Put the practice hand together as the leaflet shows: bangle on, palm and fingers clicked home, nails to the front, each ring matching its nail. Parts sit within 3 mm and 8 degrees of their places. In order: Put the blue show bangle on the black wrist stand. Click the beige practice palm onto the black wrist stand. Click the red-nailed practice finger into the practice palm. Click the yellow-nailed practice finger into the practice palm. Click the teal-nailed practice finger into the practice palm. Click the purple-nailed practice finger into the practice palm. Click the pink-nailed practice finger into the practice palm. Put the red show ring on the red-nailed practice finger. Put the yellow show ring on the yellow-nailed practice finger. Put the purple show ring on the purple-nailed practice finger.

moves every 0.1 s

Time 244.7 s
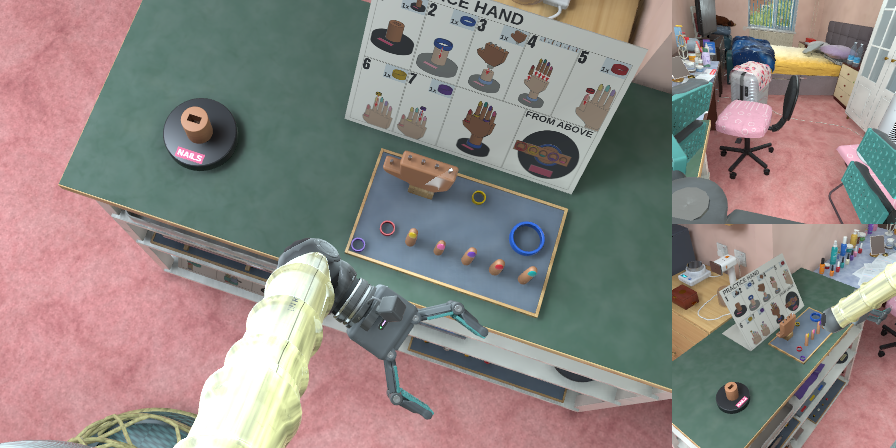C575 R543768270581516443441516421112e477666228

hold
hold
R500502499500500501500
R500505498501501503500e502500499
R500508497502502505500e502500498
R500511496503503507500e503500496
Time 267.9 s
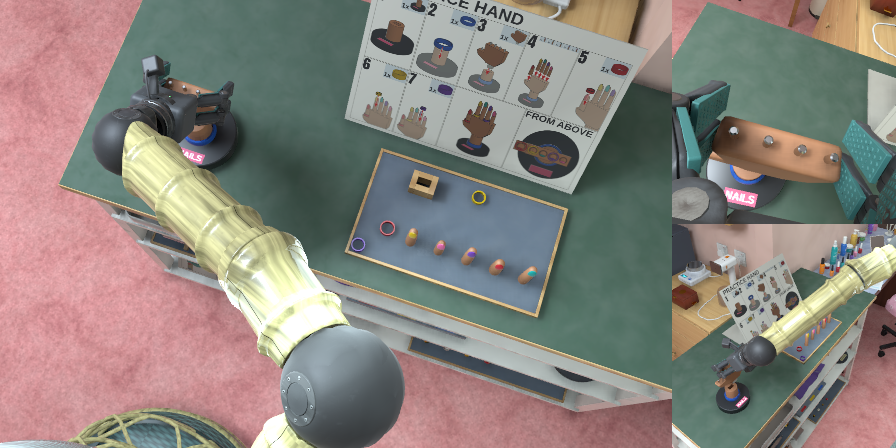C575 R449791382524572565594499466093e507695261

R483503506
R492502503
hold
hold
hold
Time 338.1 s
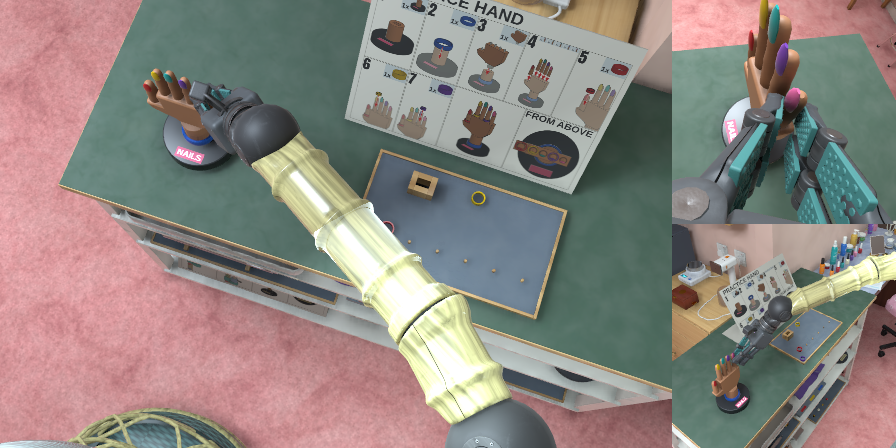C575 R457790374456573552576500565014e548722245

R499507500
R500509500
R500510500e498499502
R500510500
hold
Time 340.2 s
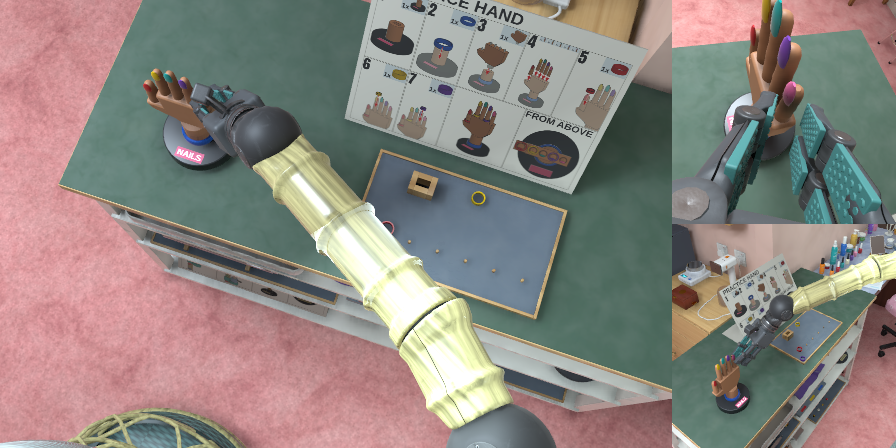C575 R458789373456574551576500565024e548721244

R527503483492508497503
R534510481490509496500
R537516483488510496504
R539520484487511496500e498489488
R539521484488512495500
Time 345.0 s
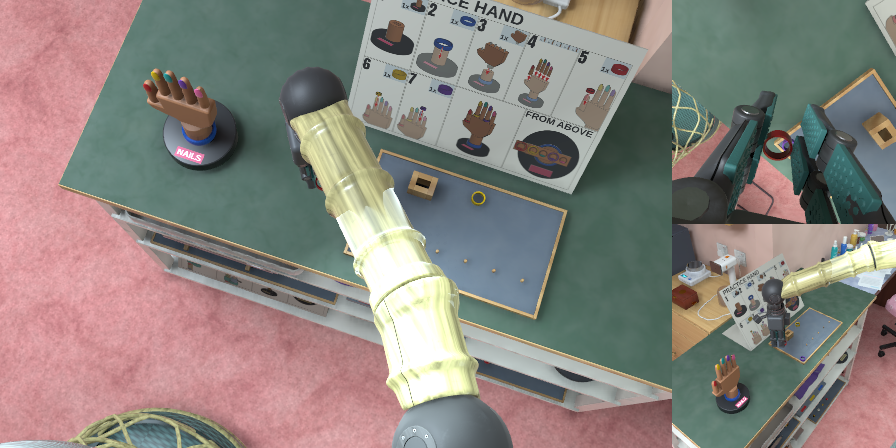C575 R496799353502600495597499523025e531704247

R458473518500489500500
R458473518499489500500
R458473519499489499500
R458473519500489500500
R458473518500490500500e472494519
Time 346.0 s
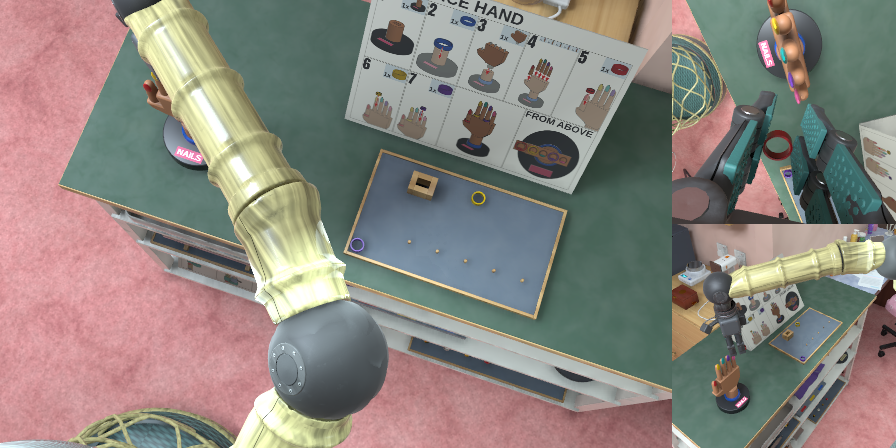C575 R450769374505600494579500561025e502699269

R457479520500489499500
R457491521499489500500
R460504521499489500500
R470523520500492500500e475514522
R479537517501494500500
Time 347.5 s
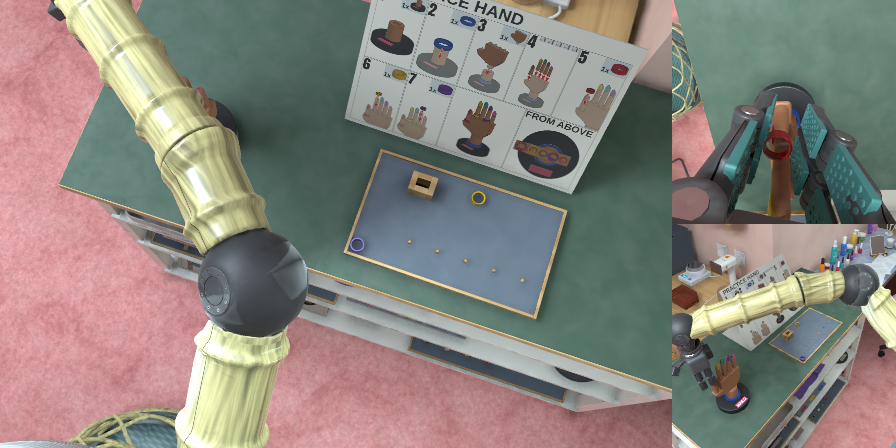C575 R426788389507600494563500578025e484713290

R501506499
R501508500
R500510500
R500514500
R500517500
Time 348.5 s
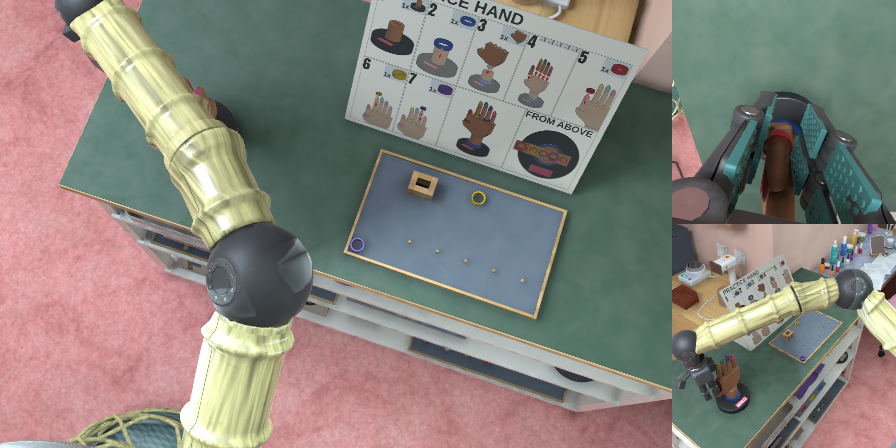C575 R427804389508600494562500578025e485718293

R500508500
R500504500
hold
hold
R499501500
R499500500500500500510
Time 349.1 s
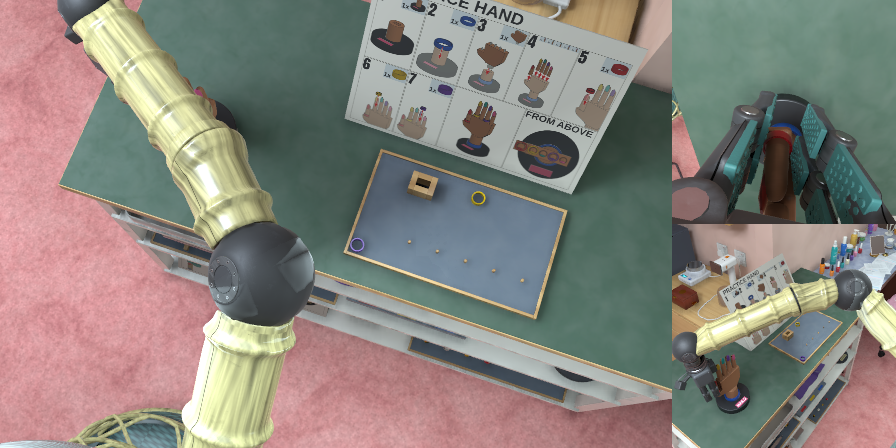C575 R426805389507600494563500578026e485719293

R500500500500500500508
hold
hold
R500498499
R500490500
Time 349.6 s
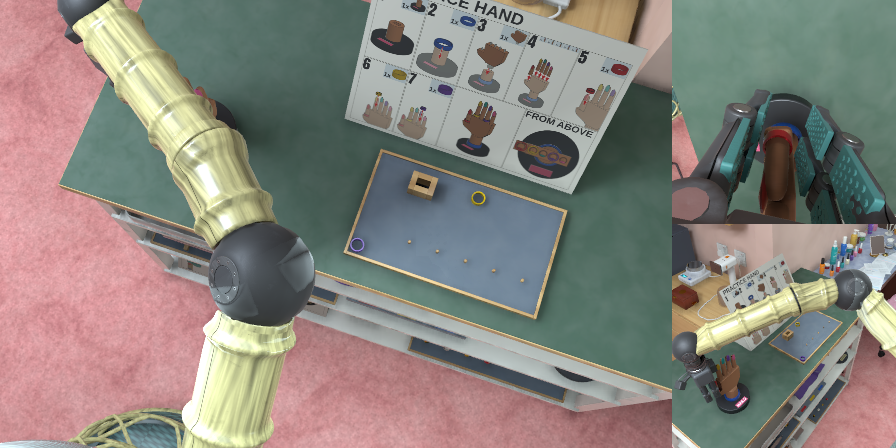C575 R427805389507600494563500578033e485719293

R501480500
R502466500
R504454500
R506448500501501500500e497481488
R509449499e498481487
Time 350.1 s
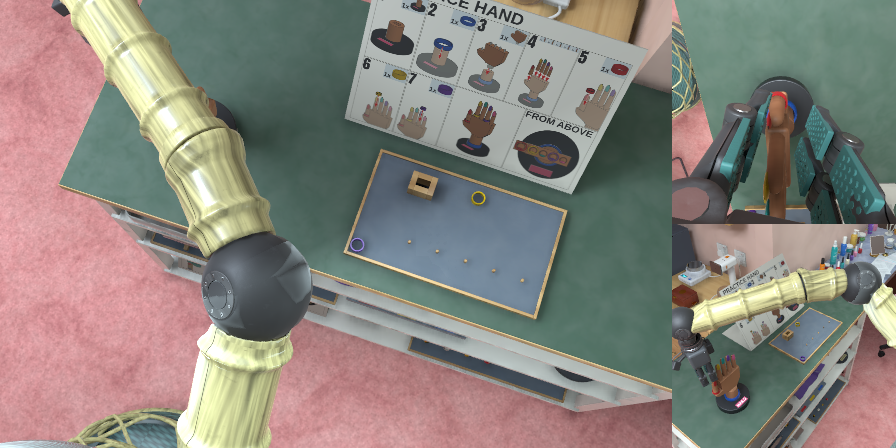C575 R429785390507600495563500578033e485712288

R517452497502502501500e507482483
R528458495504504502500e518482478
R540472491506506503500
R547488489507508504500
R550504488508509505500
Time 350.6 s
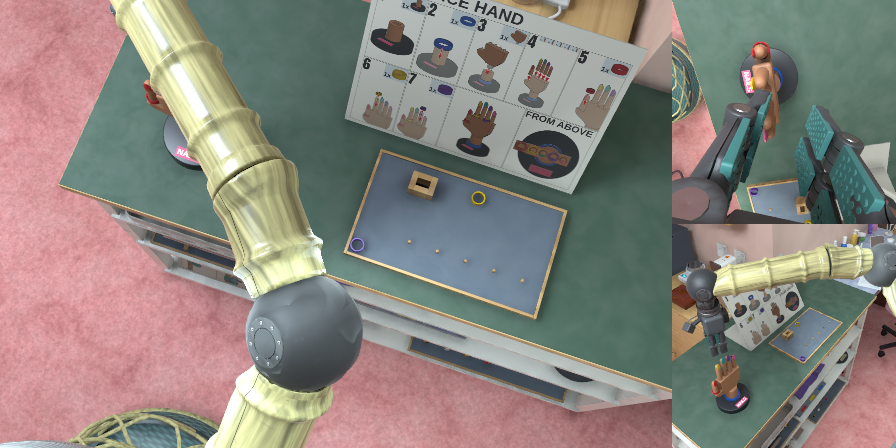C575 R448767385502600505571495570033e497703275

R550515488508509504500
R549519488508509504500
R547521488508508504500e541501468
R547521488508508504500
R547521488508508504500
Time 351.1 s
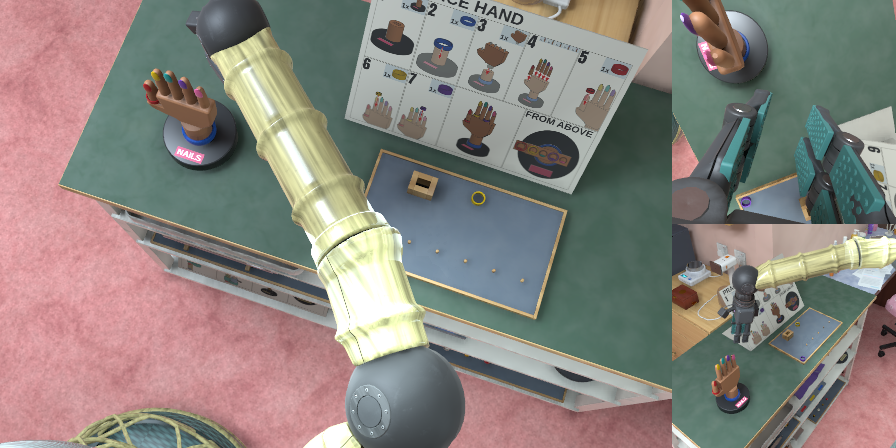C575 R475778378496598521582491556033e522703258

R548522488509509504500
R547522488509509504500
R547521488508508504500
R548521488508508504500e530510469
R547521488508508504500e527510469
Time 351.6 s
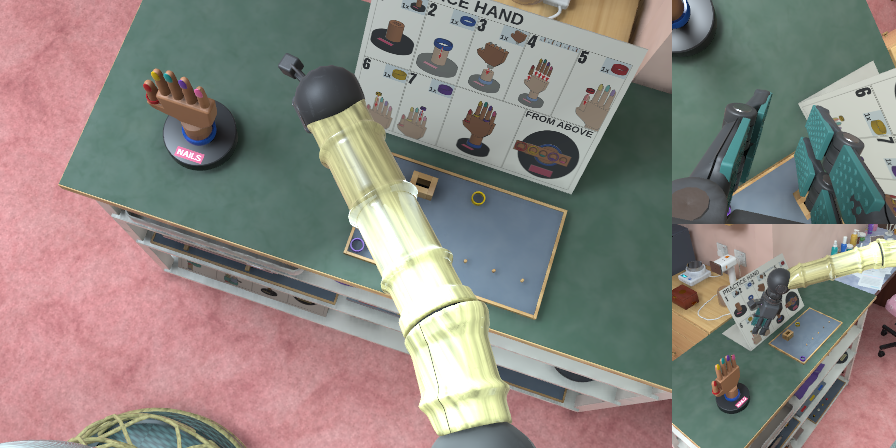C575 R502790372494592538591490540033e541709240

R547521488508508504500
R547522488508509504500
R548523488508509504500
R547521487508508504500
R547521488509508503500
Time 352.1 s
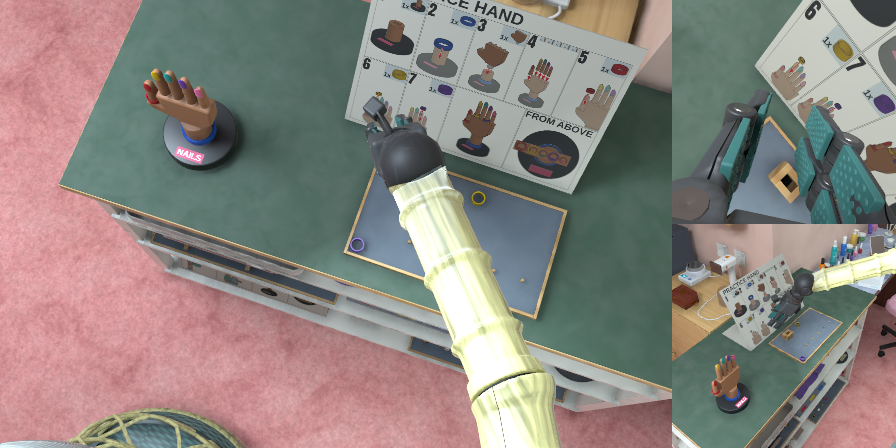C575 R528802365494585553597493523033e555718223

R547521488508509503500
R548522488508509504500e517516474
R547522487508508504500e516517474
R546522486508508504500
R544522486508508503500
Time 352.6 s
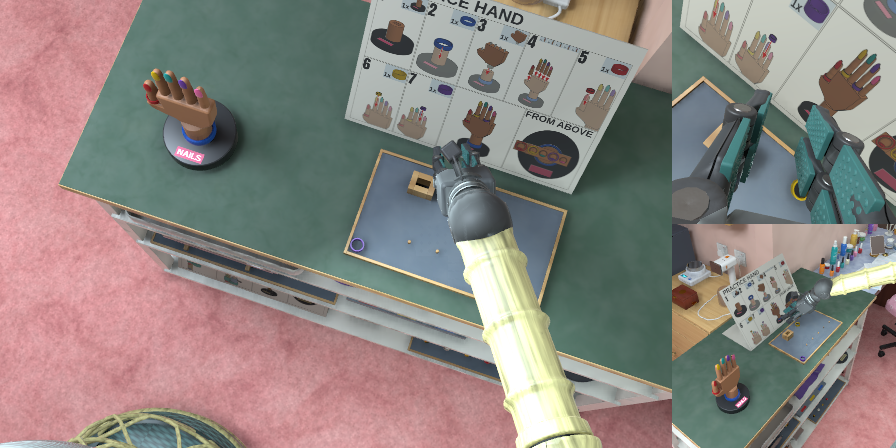C575 R555815358498575566600498506033e565728208

R539521486507507502500
R529516487505505502500
R517510490
R508505494501501500500
hold
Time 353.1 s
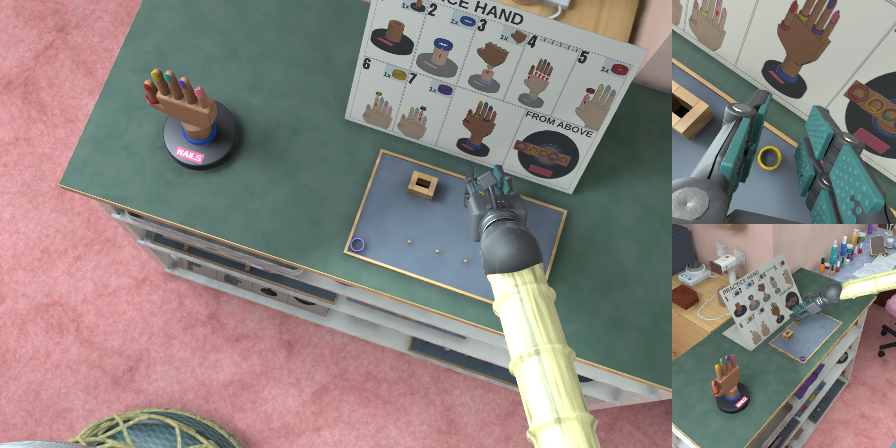C575 R566821352500571571600500500033e569735199

hold
hold
R499505500
R499511499
R499515499
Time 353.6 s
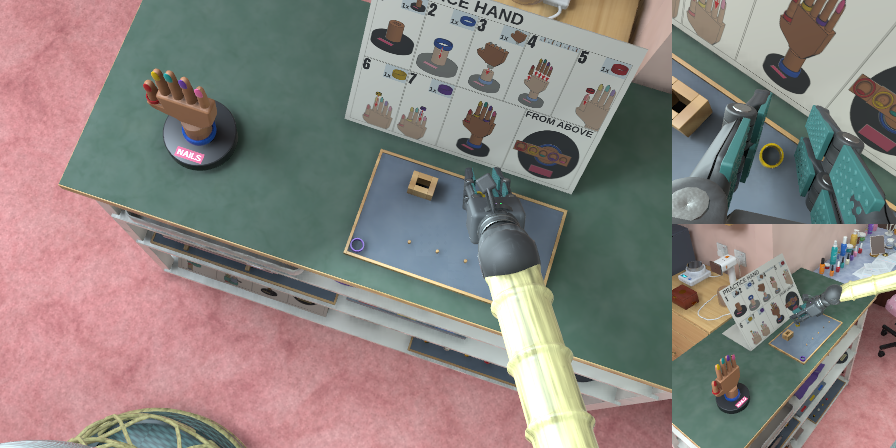C575 R566824352500571571600500500033e569735200

R499515499
R499513500
R499510500
R499505500
hold
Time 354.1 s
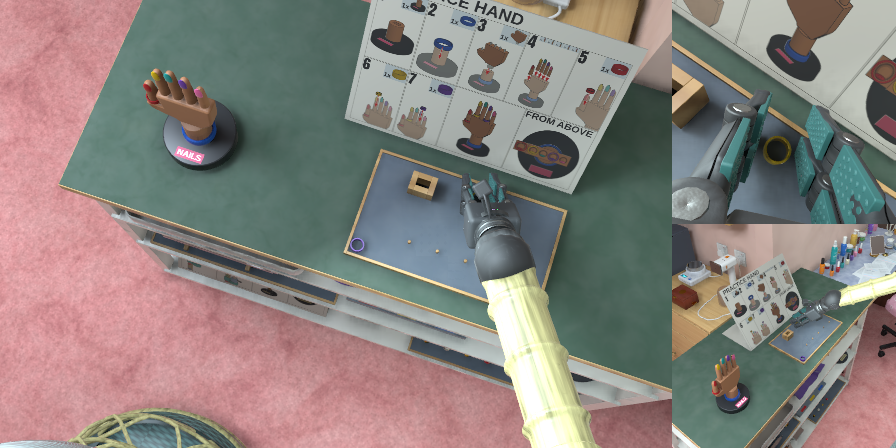C575 R566830352500571571600500500033e570736202

hold
R500499500500500500486
hold
hold
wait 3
R498491501
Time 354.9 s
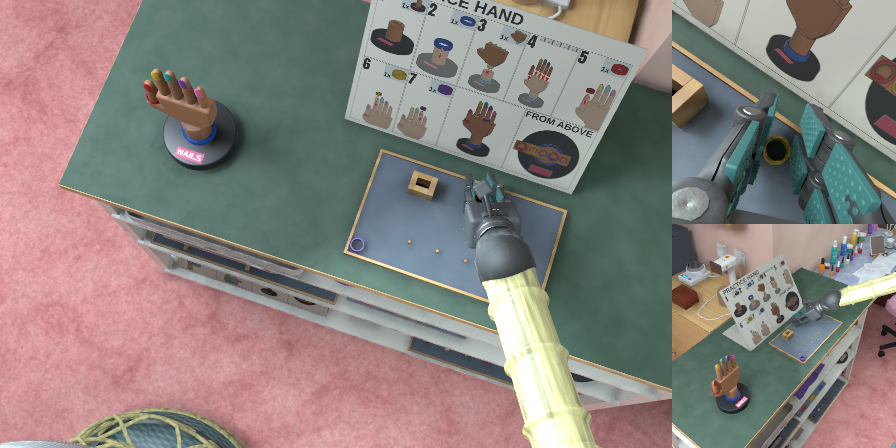C575 R566830352500571571600500500023e570737202

R496480501
R489468502499497500500
R481463504499494500500
R472462507500492500500
R464465509500490500500
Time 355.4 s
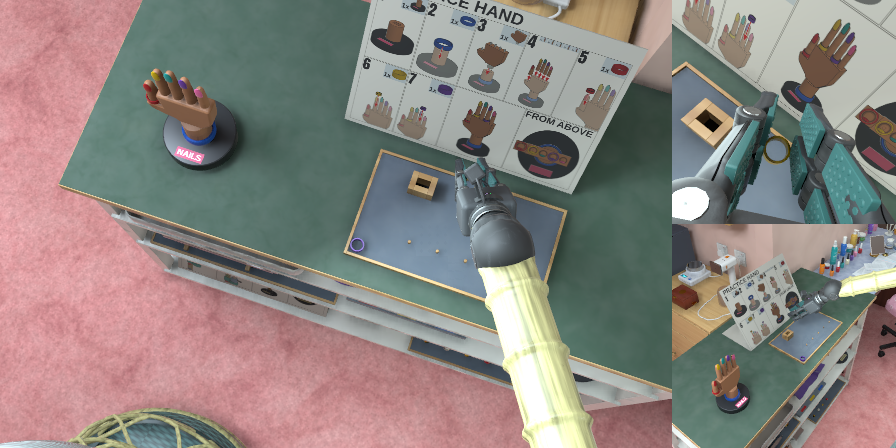C575 R558814354495571570600500508023e569734199

R458468510500488500500
R455473511500486500500
R454477511500486500500
R453479511500486501500
R451478512500486501500
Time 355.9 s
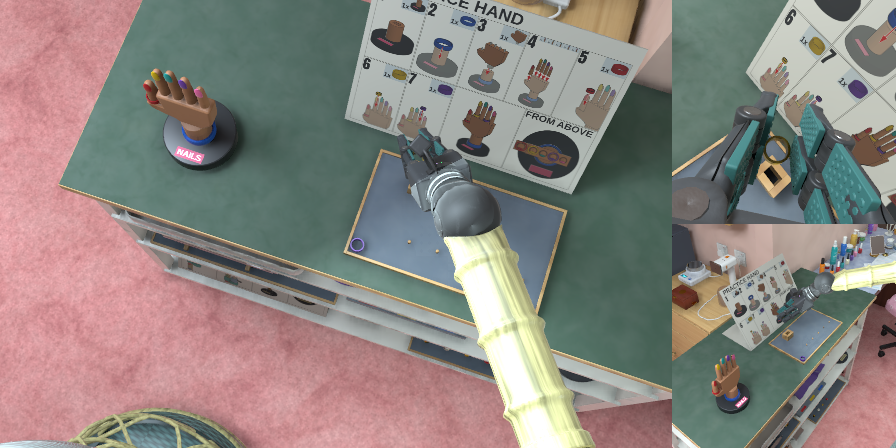C575 R536800359480571567596499529023e568734205

R452479512500486500500
R453479511500486500500
R453479511500486501500
R453479512500486501500
R452479512500486500500
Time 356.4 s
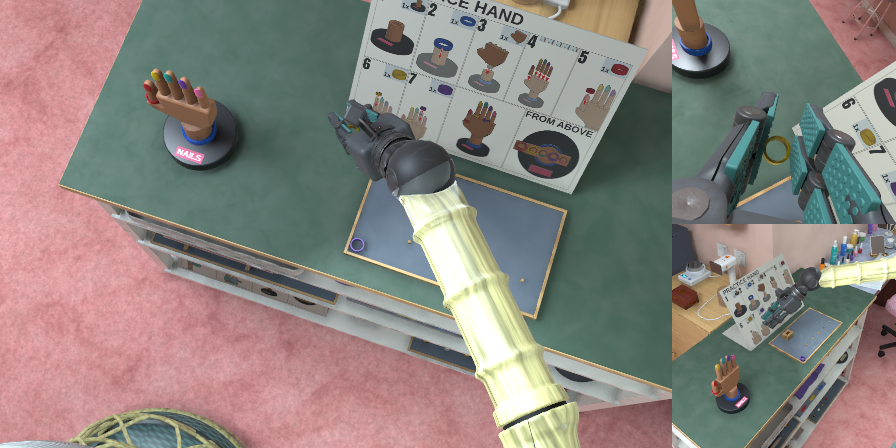C575 R507787366461571558583500556023e566735218

R452479511501486500500e490497528
R453479511501486500500
R453479511500486501500
R454479512500486501500
R453479511500486500500
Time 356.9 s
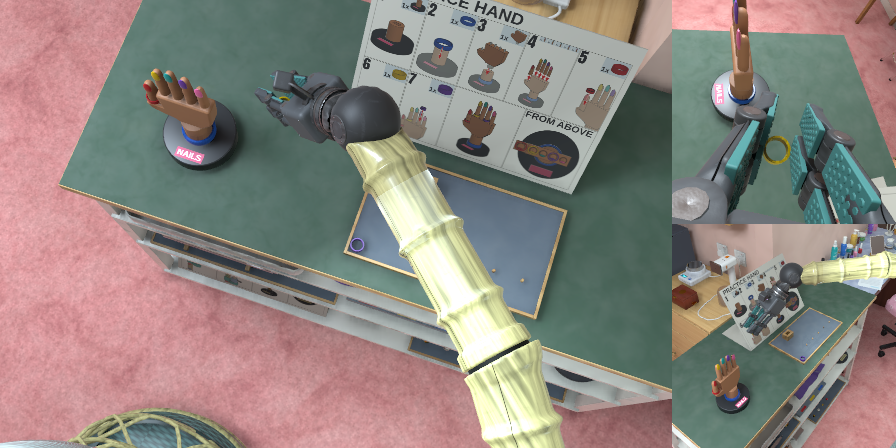C575 R481775372447571546565500576023e560734235

R452479511500486500500
R451480511500487500500
R451484512500487501500e478497535
R451488512500487501500e476499536
R450493513500488500500
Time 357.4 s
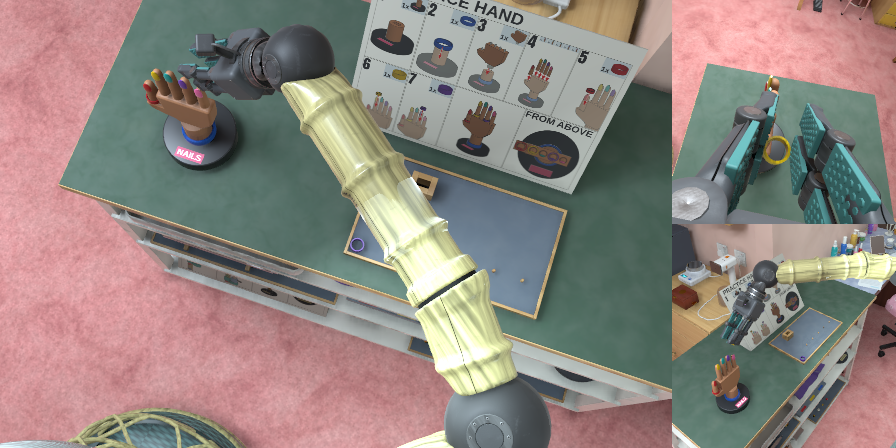C575 R455765379436571530543501590023e548733255

R454502513501491500500
R459510511501494500500
R472512508500497500500
R485511505
R494506502
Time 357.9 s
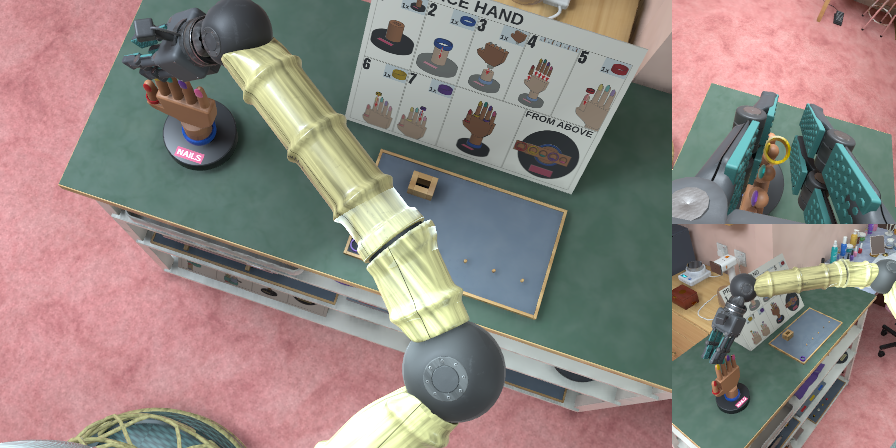C575 R436769384434572523533500594023e539735268

R498502500501500501500
hold
hold
R500503500
R500508500
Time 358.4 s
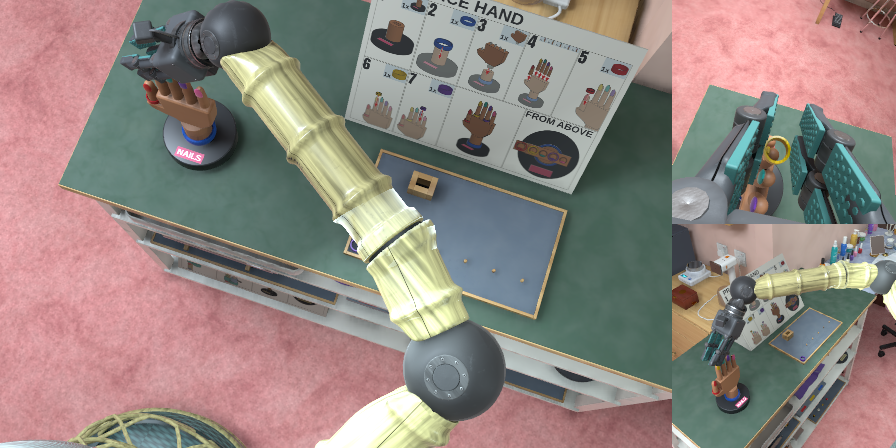C575 R435770384433571524533500594023e539736269

R501512500
R501514500
R500517500
R499520500e502506501
R499521500e502506501
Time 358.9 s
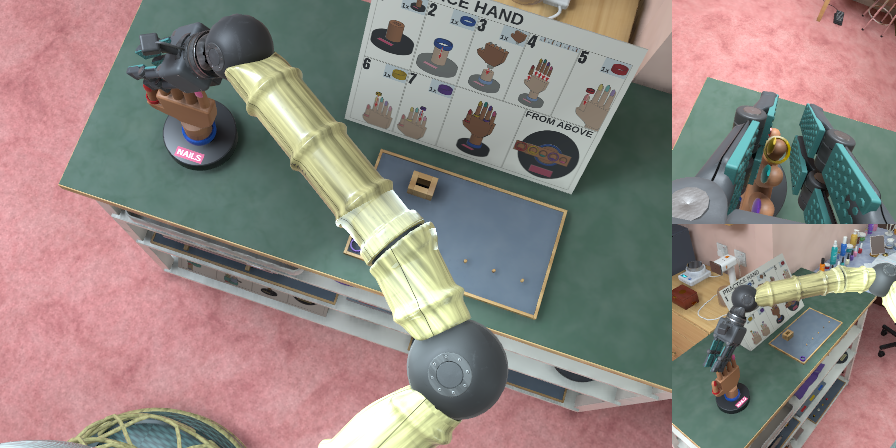C575 R436779384433571524533500594023e540740269

R500520500e502507502
R501520500
R500519500
R499514500
R499509500
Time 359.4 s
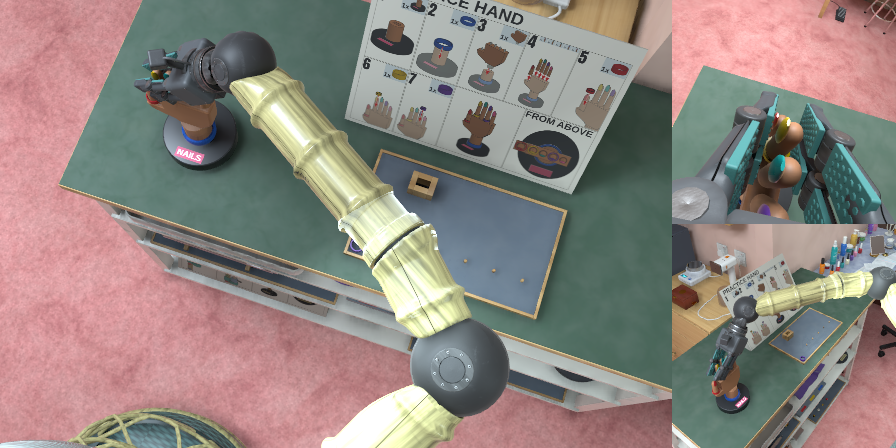C575 R436790384433571524533500594023e542744270

R500504499
hold
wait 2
R499501500
R499500501499500499510
R499500501500500500508
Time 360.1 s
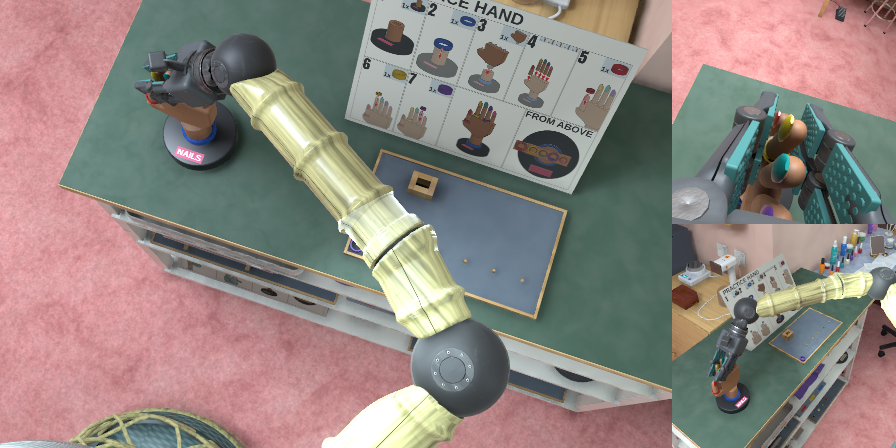C575 R436790384434571524534500594025e542744270

R499499500500500500500
hold
R501498500
R503495499
R508489497
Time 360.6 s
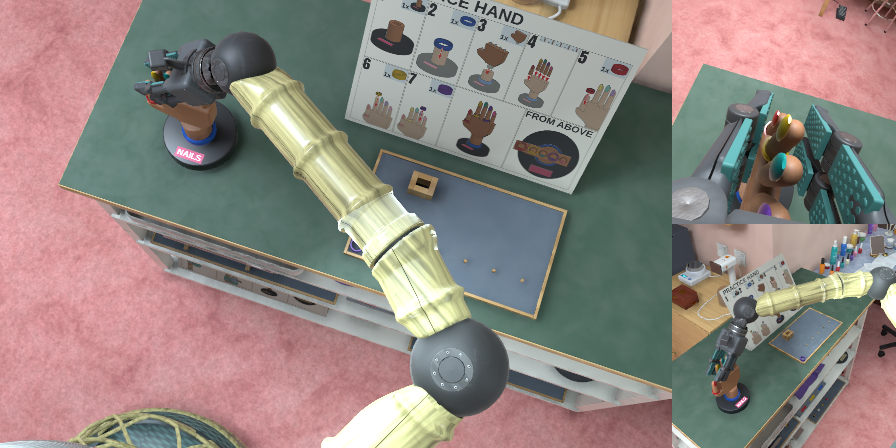C575 R436789384434571524534500594031e542744270

R519481493
R530476490500501500500
R539477485500503500500
R543483481500505500500e522490464
R546491477499508500500
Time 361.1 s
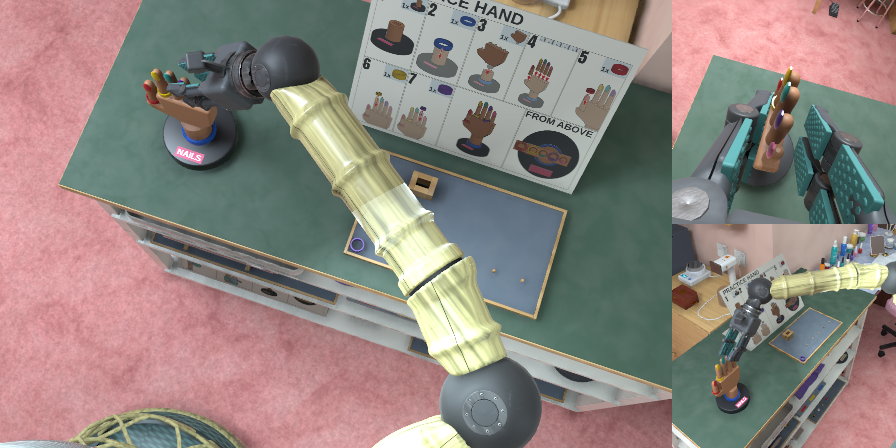C575 R454778377435571527538500592031e551740256

R545501474499510499500
R543512474499511499500
R540520474499512500500
R538526473499514499500
R535529473500514499503
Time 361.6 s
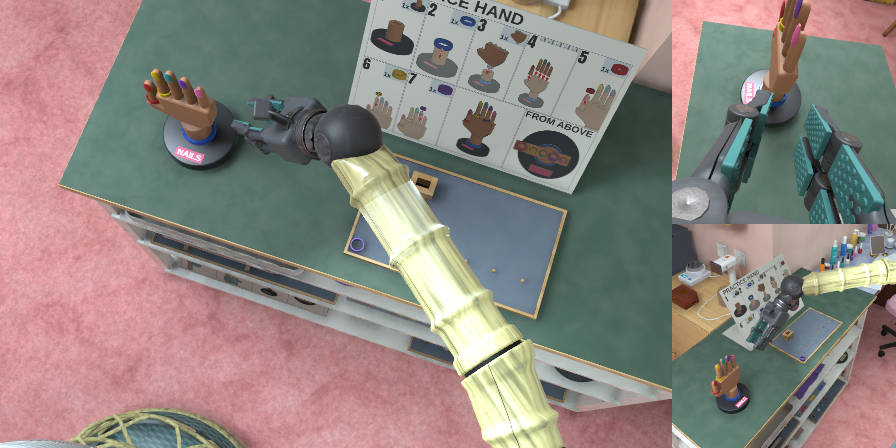C575 R477786363443572540558500581031e564739231

R533530474500513499500e513496459
R533531474499514499500
R533530473499514499500
R533531473499514499500
R533531473499513499500
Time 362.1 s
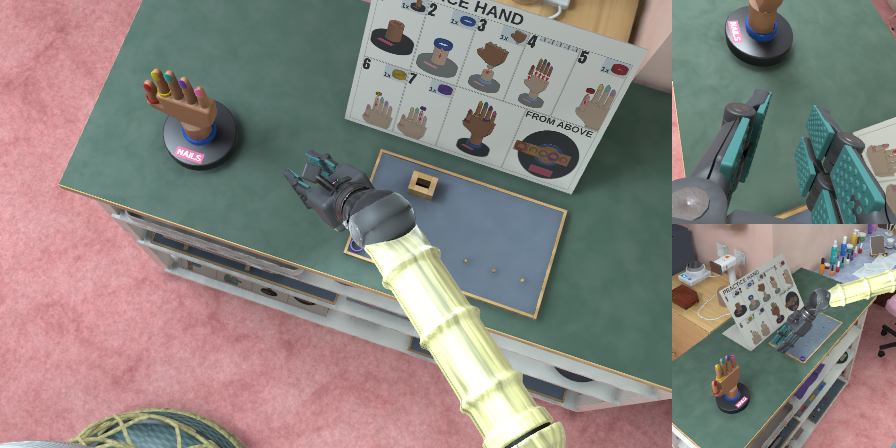C575 R496803348457573554578500563034e569738208

R533532473499513499500
R530529474499512499500
R527527475499510499500
R519521480499507499500
R511514487499504499500e500499488
